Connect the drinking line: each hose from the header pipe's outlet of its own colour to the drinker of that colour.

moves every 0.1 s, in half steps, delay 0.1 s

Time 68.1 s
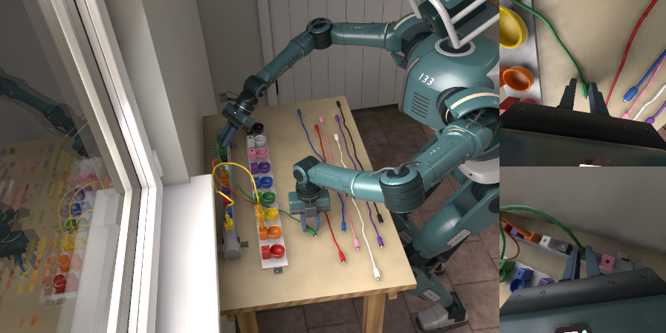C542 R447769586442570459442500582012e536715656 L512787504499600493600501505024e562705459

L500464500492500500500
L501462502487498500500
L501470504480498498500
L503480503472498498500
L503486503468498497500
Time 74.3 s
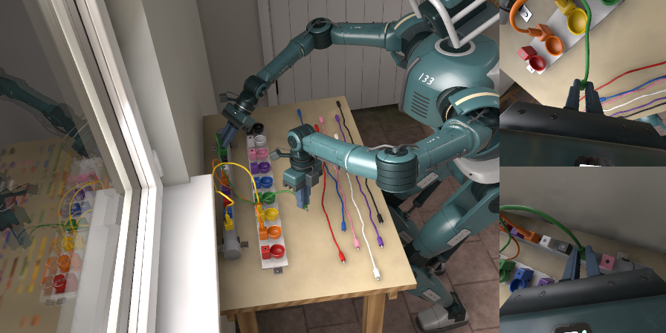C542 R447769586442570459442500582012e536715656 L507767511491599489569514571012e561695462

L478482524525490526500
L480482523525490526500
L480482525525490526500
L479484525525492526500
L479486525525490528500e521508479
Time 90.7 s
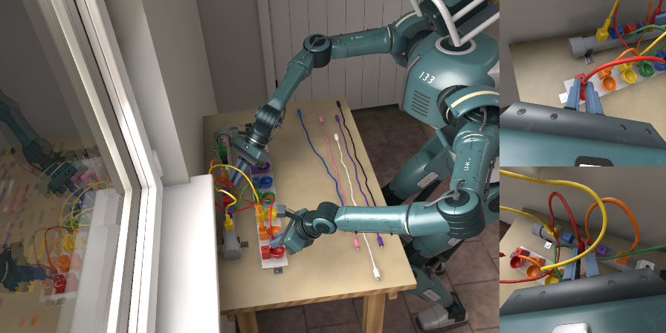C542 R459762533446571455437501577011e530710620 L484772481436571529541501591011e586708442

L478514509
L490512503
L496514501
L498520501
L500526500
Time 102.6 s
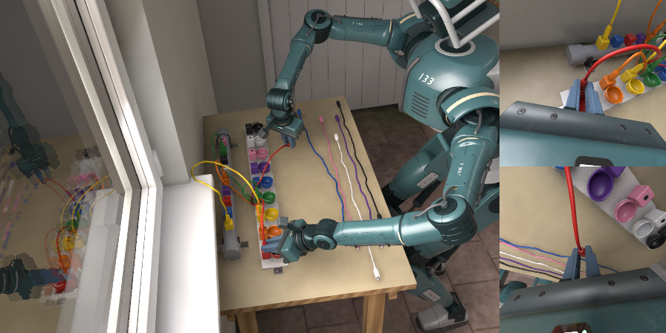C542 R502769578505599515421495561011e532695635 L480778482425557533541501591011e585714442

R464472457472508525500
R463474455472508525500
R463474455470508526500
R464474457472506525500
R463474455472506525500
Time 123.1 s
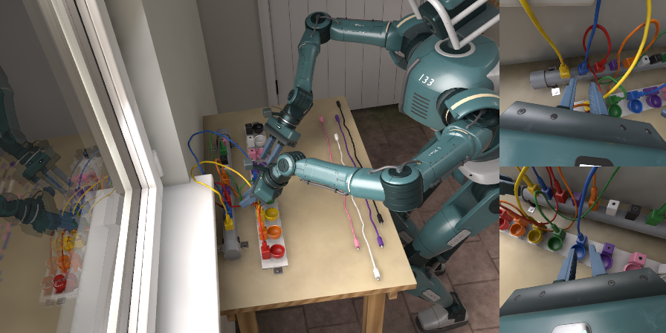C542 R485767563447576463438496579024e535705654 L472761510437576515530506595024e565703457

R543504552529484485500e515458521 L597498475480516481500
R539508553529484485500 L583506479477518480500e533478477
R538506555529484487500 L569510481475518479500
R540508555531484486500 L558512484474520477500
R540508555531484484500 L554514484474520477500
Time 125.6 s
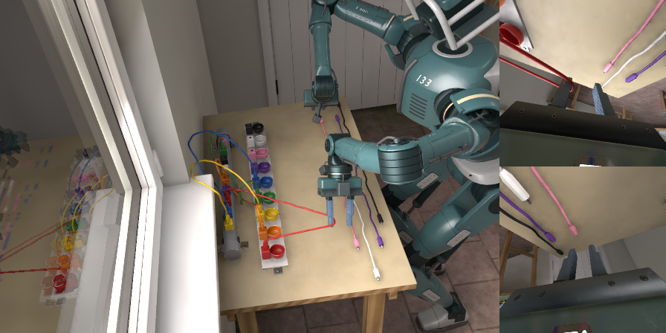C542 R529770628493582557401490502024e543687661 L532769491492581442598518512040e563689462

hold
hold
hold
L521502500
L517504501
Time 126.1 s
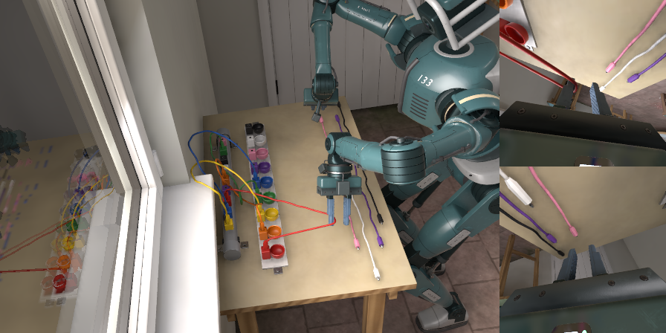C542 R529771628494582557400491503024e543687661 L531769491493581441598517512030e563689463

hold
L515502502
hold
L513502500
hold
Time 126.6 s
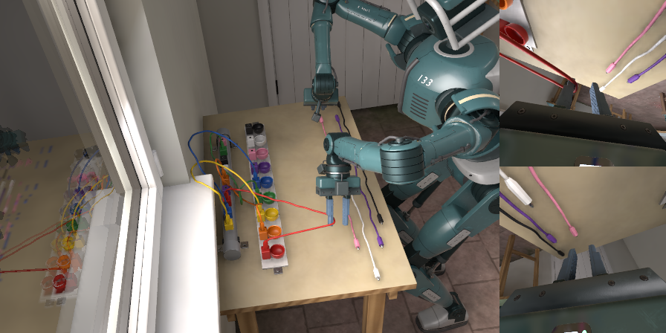C542 R529771628494582557400490503024e543687661 L530769491494581441598517512030e562689463

L511502501
L509502501
hold
hold
hold
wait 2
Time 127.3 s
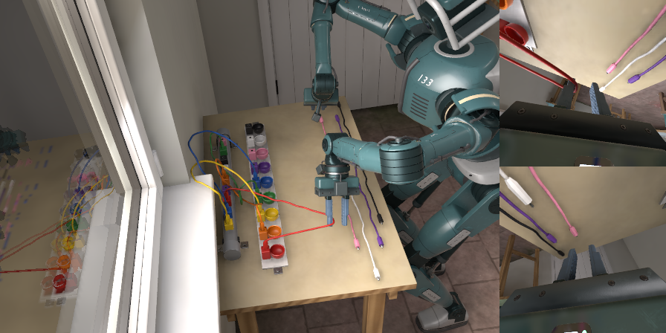C542 R529771628494582557400490503024e543687661 L530769491494581441598516513029e562689464

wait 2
L504502501501496498495
L496502499
L481500500
L466500498500498500500
L449500499
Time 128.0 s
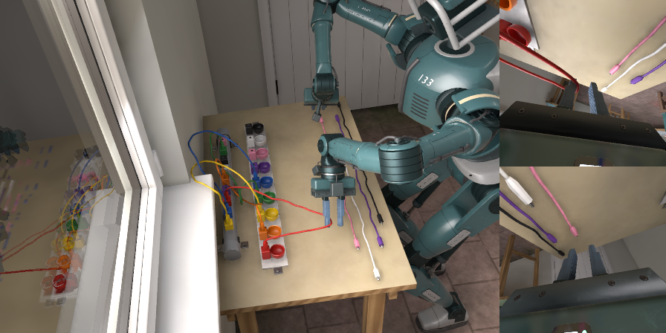C542 R529771628493582557401490503024e543687661 L526769490496581441598515514024e561690465

L439498498
L439488504
L447478512
L465464523
L482456529
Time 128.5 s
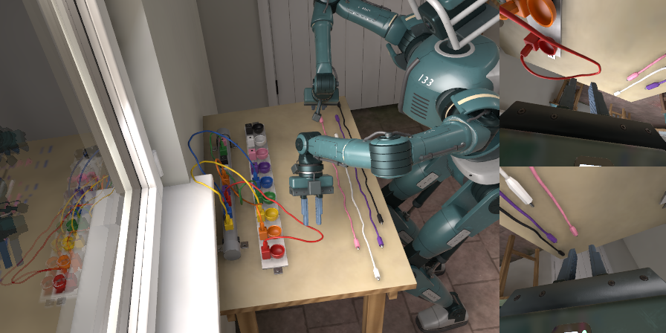C542 R529771628493582557401490503024e543687661 L512765492496581441598515514024e556689471

L491462526
L497476518
L499488509e499490509
Le500490506
L500498500
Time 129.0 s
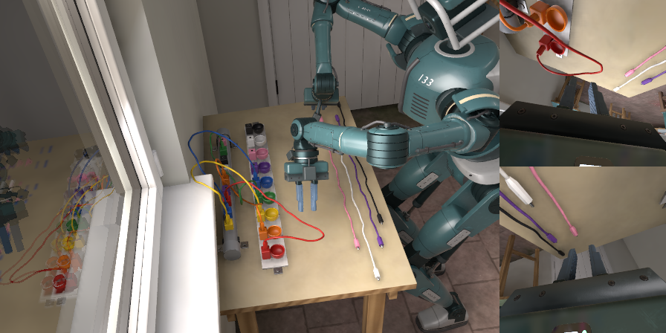C542 R529771628493582557401490503024e543687661 L511759497496581441598515514024e556686474

hold
hold
R501500502502500499500 L514504498498500499500
R501504504504498499500 L529510493496500495500
R504508505505496496500 L553518488493502492500
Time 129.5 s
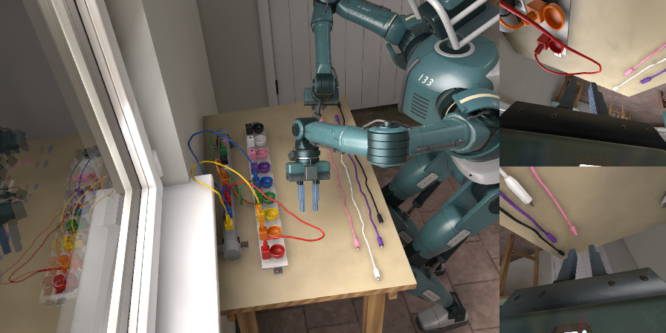C542 R530771629493581558400491502024e542687660 L514760496497580440598514514024e556686473

R504510507509496495500 L573526484491502490500
R507510508511496495500 L584528481490502488500
R507512508511494495500 L588530479490502486500
R507512510509494495500 L584532481490502486500
R505512511509494495500 L578534482490502486500
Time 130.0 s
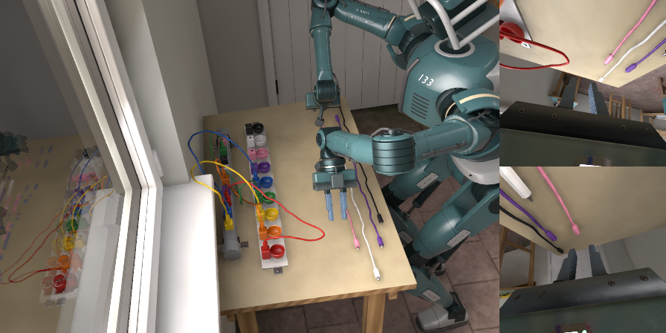C542 R531774631494576565400495497024e540689657 L535767492504574433599505511024e558689468

R505510509509494495500 L557538487491502490500
R504510507509496495500 L533540492493500492500
R504508505508498498500 L514532498e487514512
R501504504504498499500 L504520501499500498500
R501502504502498499500 L500512500
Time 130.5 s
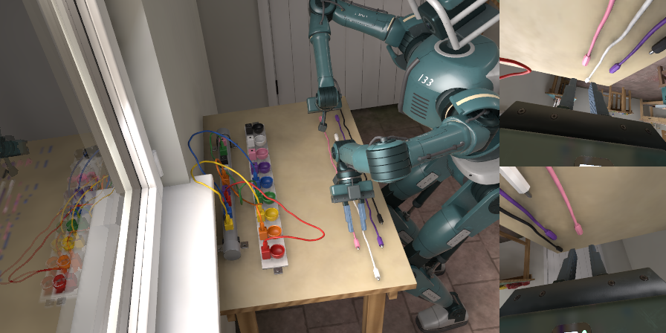C542 R532776633494571570400499493024e538691654 L544776490508570429600499510024e556693470

L500506500
hold
hold
R502522499 L498524499500500500497
R501546498 L498546499
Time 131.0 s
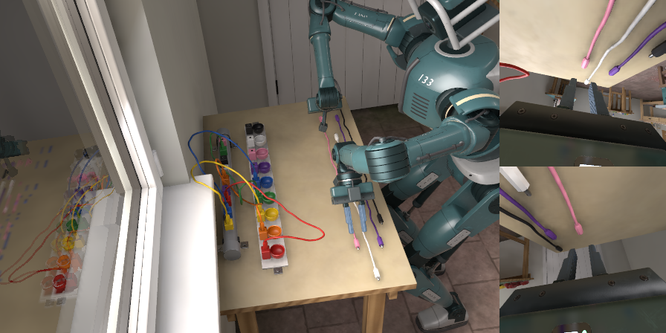C542 R532778633494571570400499492024e537692654 L544779490507571430600499510021e555695470

R499550498 L498550499
R498540501 L498540501
R500528500 L500528500
R500518500e498520499 L500518500
R500508500e500514506 L500508500
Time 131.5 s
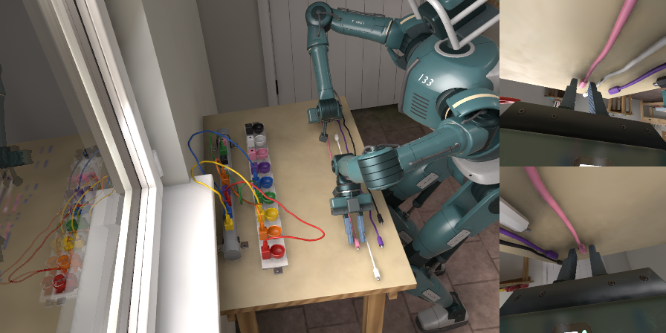C542 R532788633494571570400499492024e535699651 L543788489507570429600499510021e552701472

Re501506502
hold
R500502500501500498476 L500502500502500499479
hold
R500502500500500500500
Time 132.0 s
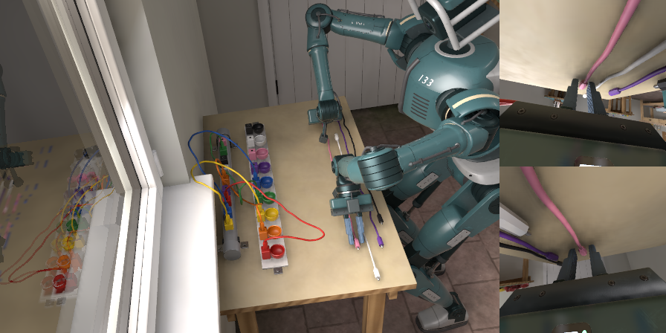C542 R532788633495571571400500493024e535700651 L543788489507570429600499510013e552701472

hold
hold
hold
hold
hold
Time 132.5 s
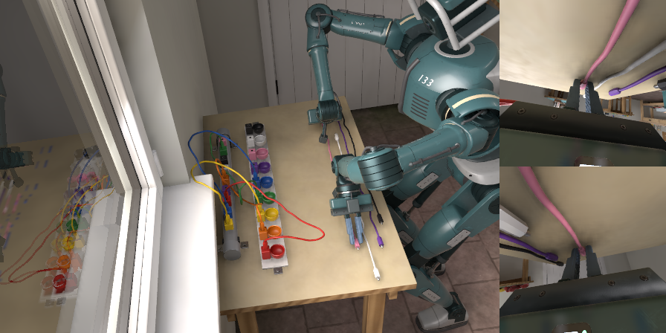C542 R532788633494571570400499492012e535700651 L543788489507570429600499510012e552701472

hold
hold
R502488499496502501500 L502488499502498501500
R502472499492506502500 L502472501507494504500
R499454498485510505500 L501452504513490509500
R498444499480516508500 L500442506518484511500
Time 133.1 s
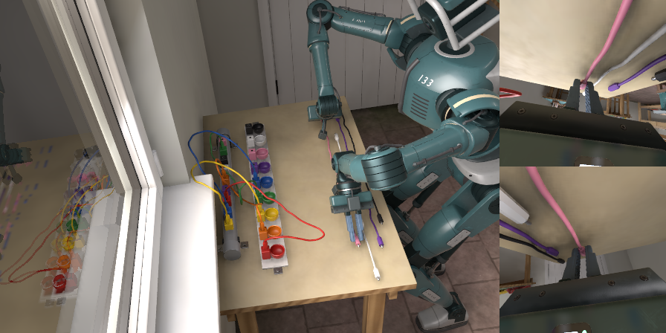C542 R532783632495575566400497497012e538696656 L543783490508575434599502514012e556697468

R498444499476520510500 L499442509523480514500
R494450500472520511500 L497448509526480515500
R480456504472520511500 L492454515526478515500
R466458511472522511500 L486460523526478515500e535480472
R443464518472522511500 L475466535526478515500
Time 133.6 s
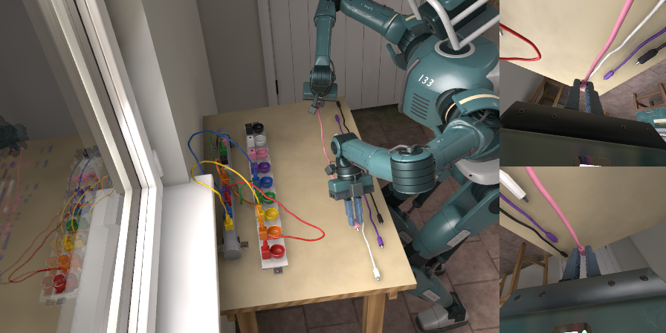C542 R528769633498589545402489517012e550689674 L542769494507589454594510534012e568690457

R426468525472520511500 L467470543526478515500
R415472528472520511500 L461474550526478515500
R413472529472522513500 L460478552526480517500
R412476527472520513500e518504518 L459482557526480517500
R411478523472520513500 L458484561526478515500
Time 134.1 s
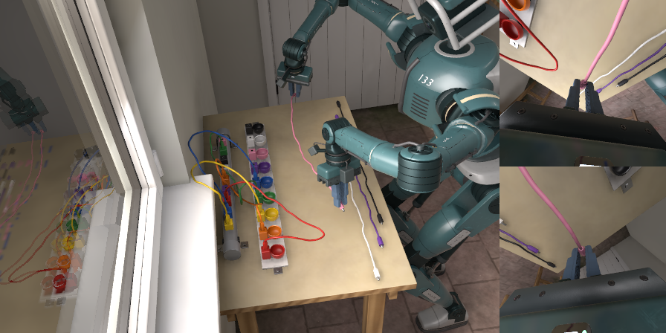C542 R506761640495598521409487539012e559691683 L531762507499597478583513555012e569689457

R410482521472522513500 L455486564526478515500
R414486520472522511500 L453488565526480517500e486498515
R415484518471520513500 L453488567528480516500
R416484513471520513500 L454488568528478516500
R427488501472520513500 L451490573526478515500
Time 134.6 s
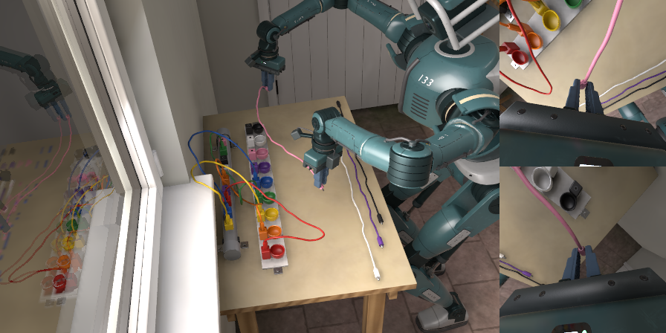C542 R482756645487599495420492559012e557695682 L519759525487599501568509573012e564689461

R440492487472522513500 L447494581526480515500
R452496473472522513500 L446496590526480517500
R460500464472520511500 L443498595526478517500e464506547
R462500459472520511500 L442498597528478516500e462508553
R464500457472520513500 L440498598526480517500e463508557
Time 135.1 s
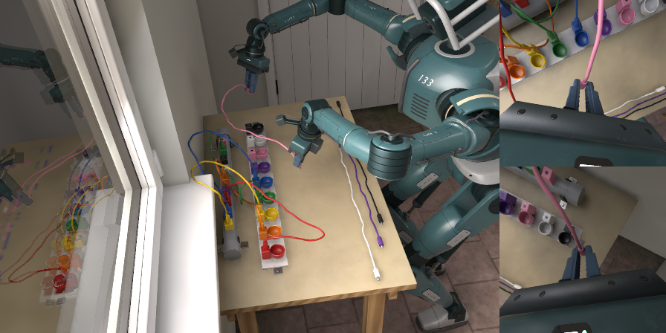C542 R469755638474593474434502575012e553699680 L503757549470593519551498586012e554692473

R464502450476518516500 L442504591523484520500
R465508442479514519500 L441514587520486523500
R463514428482510524500e486508488 L441526579515490527500
R463520419487506527500 L444534569509494529500
R465520414490504528500 L446538563505496530500
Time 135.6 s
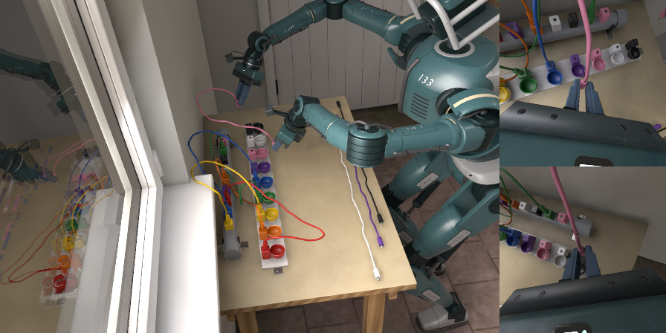C542 R459758621454580462442505581012e550702678 L487762571449581528542495591012e545698489

R468520418493504525500 L449538558502496529500
R474518430495502518500 L456532549502498520500
R482514447497500511500 L468526539500500513500e489524547
R488510468498500507500 L480516523500500506500
R493506483 L489508512
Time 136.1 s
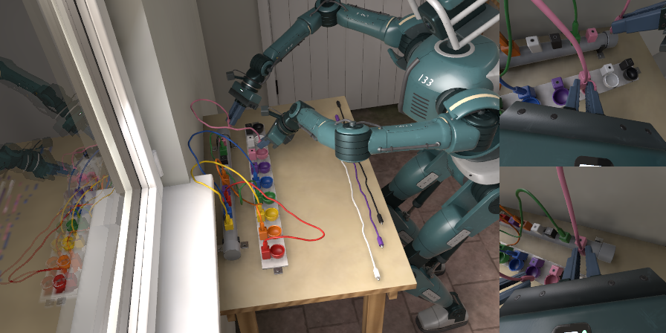C542 R453762604442570459443500582012e544703670 L477770583436572528540500591012e541705503

R498502492 L495504506
R499500496 L497502503
hold
L500500500
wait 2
R481506487 L483508512
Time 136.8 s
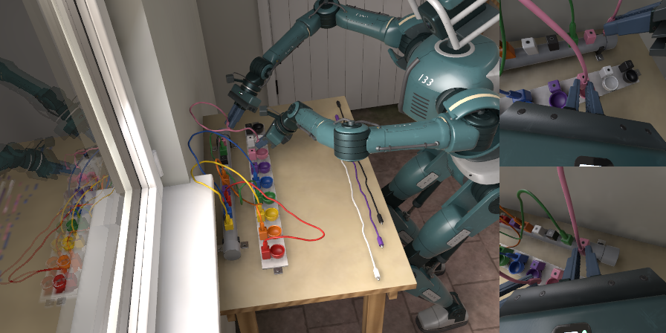C542 R453762603442570459443500582012e543703669 L476770584436571528540500591012e541706504

R465512475 L467516521499500502500
R468516476 L468518518
R479514487 L480514510
R490512495 L491512505
R495514497 L497514503
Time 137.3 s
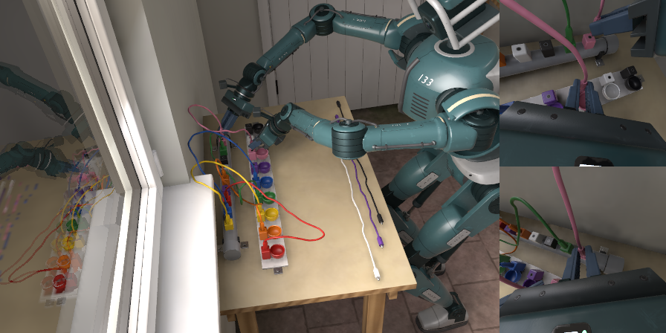C542 R447766599442570459443500582012e539707662 L470774587435571528540501591012e540711510

R500520500501500498500 L498518501499500498500
R503528503503502497500 L499524498499498496500
R504544505506502492500 L499538496498498494500
R504560507509500487500 L498550494495498491500
R507576508510500484500 L498562494494498487500
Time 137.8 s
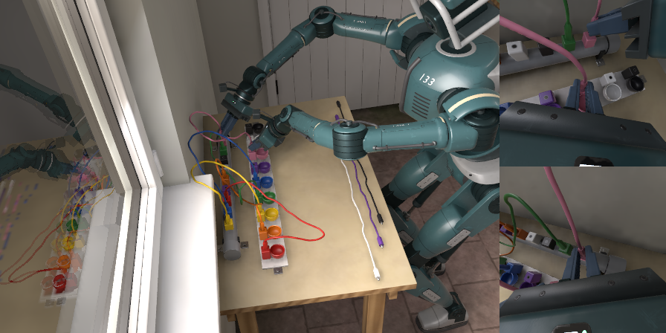C542 R446768598441570460443500582012e538708660 L470776587435571528540500592012e540713511

R507590510509500483500 L498574492493498485500
R508590512511500482500 L500572492493498485500
R507576510510500484500 L500562492
R506550506507500489500 L500542494495500491500e499502509
R503524503503498495500 L501520496497500497500e499492498
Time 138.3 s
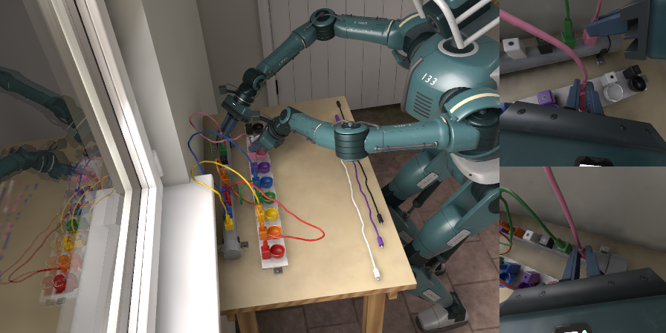C542 R446769598441570460443500582012e538709660 L470777588435571528540500592012e540713512

R501508502499498498500e504490505 L501508498498500499500
R501498502e503490503 L501500498
R501496502500500500500 L501498498499500498500
L501496498500500500500
hold
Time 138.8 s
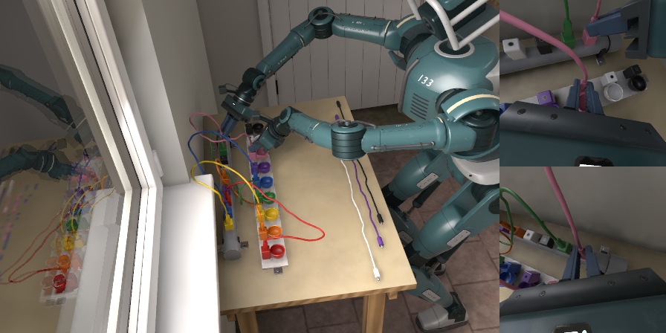C542 R446769598442570459443500582012e538708661 L470777588435571528540500592012e540712511

hold
L502498499
hold
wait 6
R501496502500500500512 L500498500500500500512
hold
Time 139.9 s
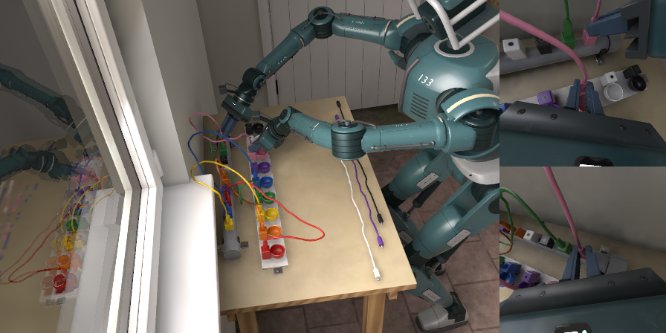C542 R446769598442570459443500582014e538708661 L470777588435571528540500592017e540712511

hold
hold
hold
R507494502 L507494496
R516482510 L516482491
R532470524502500499500 L532468482498502499500
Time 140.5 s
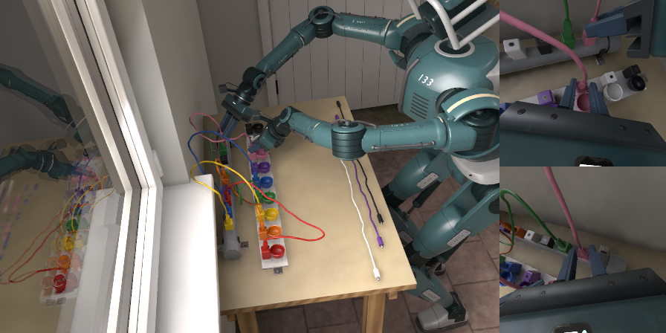C542 R447768599442570459443500582024e539706663 L471776587435571528540500592024e540710509

R553462536506498498500 L552458472494504495500
R572466549509494495500 L561460454487508491500
R584478556514490491500 L562476437481512487500
R589490558520488490500 L560494423476514484500e518452442
R589496552522488489500 L559504413473516481500e521454445
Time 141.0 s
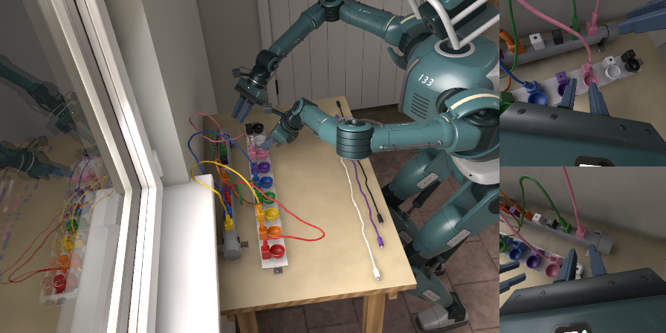C542 R464760611446576463439495579024e552698679 L485767576442578525547507588024e544698495

R585502537523486487500 L556508410473516481500
R576508516527486485500 L555508408473516479500
R569510500531484484500e503474495 L557508407471518480500
R565514493531482484500e490472482 L555508408471518480500
R564514489530482482500 L555508408471516480500
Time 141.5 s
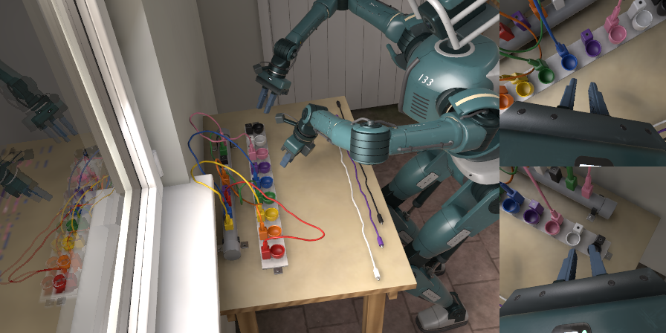C542 R485761617460589477428485568024e557693682 L501769552460591511562518577024e550690480

R561514488532484482500 L557506405473516479500
R561512488531484484500 L557506405473518481500
R561512488531482484500 L555506406473518481500e532482461
R559510488531482484500 L555506408471516480500
R561510488531484484500e474488464 L555504408471516480500
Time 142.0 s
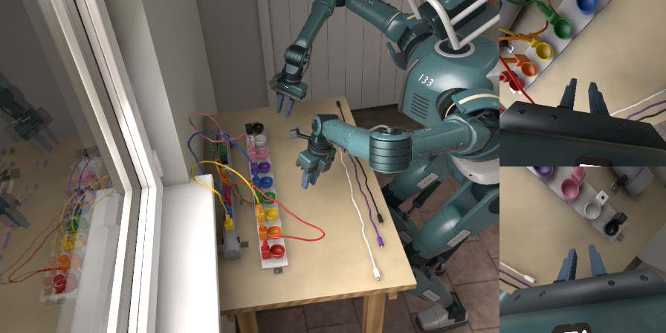C542 R501764614475597499416479550024e552687675 L516770527477597493576523561024e559686469

R561510488531484484500e472496465 L555504406471516480500
R559510488531484484500 L553502406473516481500
R559510488531484484500 L553502408473516481500e534516454
R559508488531484484500 L553502408473516481500e535534450
R562508489531482484500 L553502406471518482500e539534450
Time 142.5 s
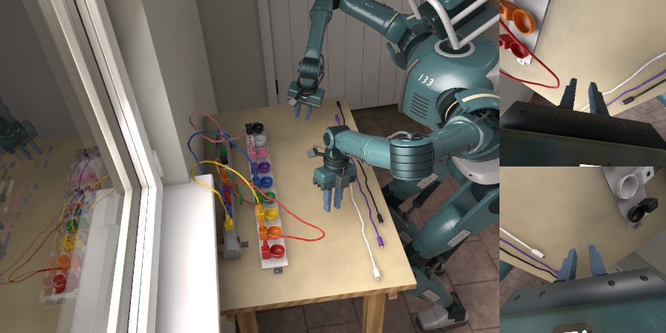C542 R518767611487596525407480530024e544684662 L531771502492595471588521543024e569688457

R558508491529484485500 L552500409471516482500e540534454
R559508488529484485500 L552500411473516481500e542528460
R557506487531484484500 L552500409473516481500e546514465
R555506489531484484500 L550502409471516482500e542506473
R553508490531484484500 L547502414471516482500e542514473
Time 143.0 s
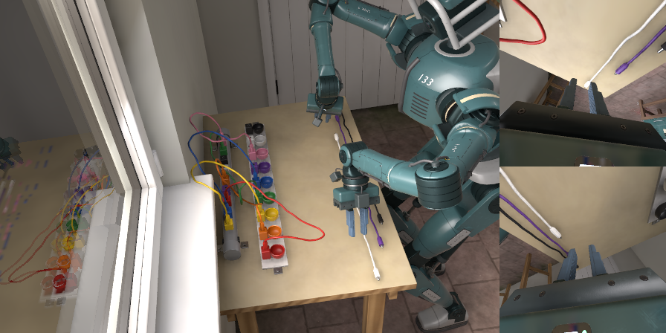C542 R534769608494587550401487510024e537683643 L546771478502586448596512524024e581694446

R546516492529484487500 L539510429474516483500e529528479
R532528494528484487500 L528524449476514482500e502530493
R516530497522488489500 L515526473479512486500
R506526500514492491500 L505522488487508491500
R502516501507496496500 L501514498493504496500
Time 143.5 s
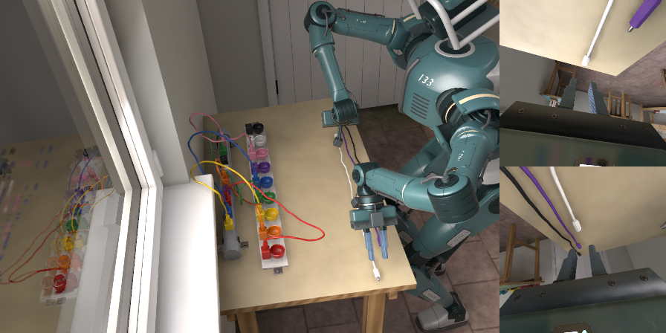C542 R543775606495573569400498495024e533690627 L554775463506572431600501509024e582699444

R501508502 L500508500
L498504501
hold
hold
R499504498 L500504500
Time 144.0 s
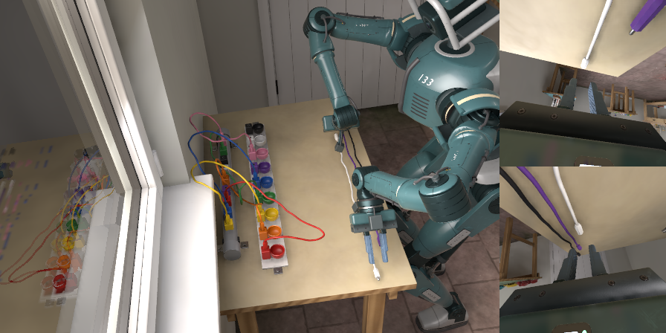C542 R543777607495571570400499494024e533691626 L554777463506570429600500508024e580700445

R498522501 L498522499
R498542501 L495542497
R498548501 L496548499e485530505
R499542498 L498540501e490534503
R502530499 L500528500e498526499
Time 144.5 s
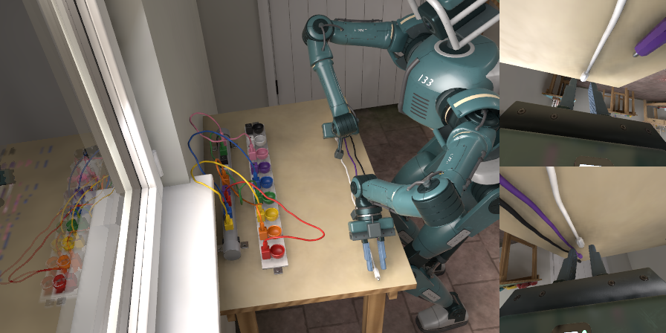C542 R543786607495571570400499494024e531697623 L553786463506570429600499508024e577706446

R500516500500500500500 L498516501
R500508500 L500508500
hold
hold
R500502500500500500476 L500502500502502499476
hold
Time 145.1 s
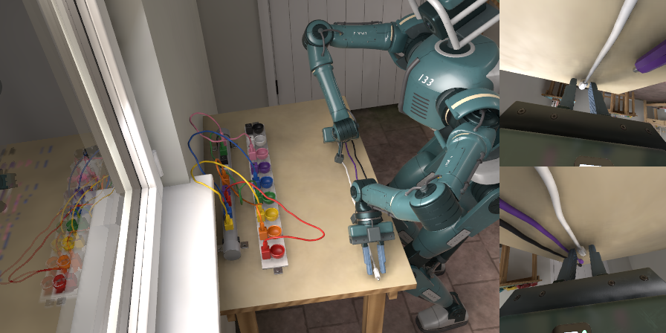C542 R543788607495571570400499494024e531699623 L553788463506570429600500508024e577707446

L500502500500500500500
L498502499
hold
hold
R500486500496502499500 L498488501503496503500
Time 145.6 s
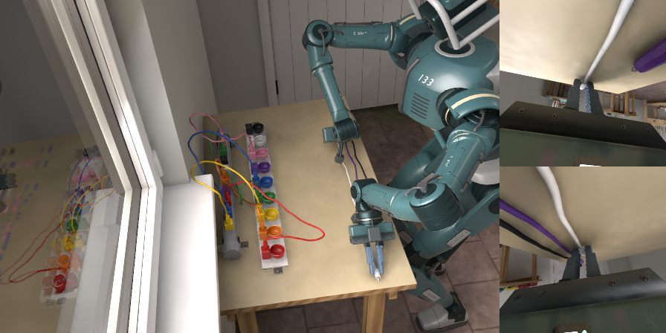C542 R543788606495571570400499494012e531699622 L553788463506570429600499508012e577707446

R499470498492506502500 L499472502506492506500
R501454498485510507500 L501452504510486512500
R500444500480514508500 L500442506514480517500
R498446501476518510500 L497444509519476519500
R497452503476520510500 L495452510519476519500
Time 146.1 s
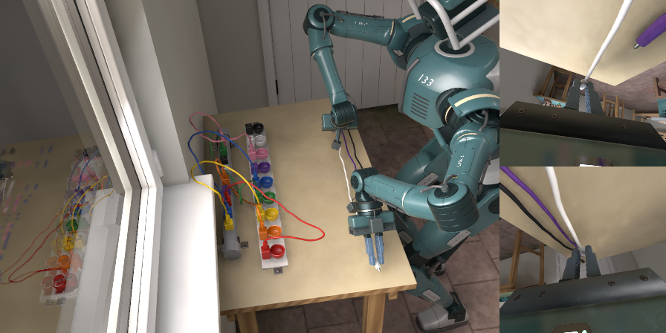C542 R543776606498581559400494505012e534689635 L553776465507579438597510523012e587703441

R492458507476520510500 L488458514519476519500
R483462514474518510500 L476462524519474519500
R471468528474518510500 L457466538519474521500
R458470540474518510500 L438472550519474521500e462474520
R450472547474520510500 L426474560519474521500
